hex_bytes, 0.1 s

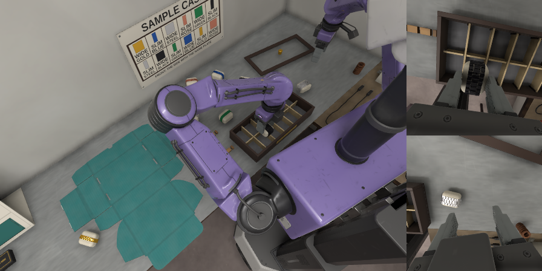R 423 693 782, 0 100 0, 59 0 81, 66. L 163 726 459, -1 100 1, 77 0 63, 43. Base. Camera 846, -8 86 51, 100 10 0

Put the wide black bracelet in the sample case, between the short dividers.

8008008008008008004C47EF80080E800800800AF2800800800
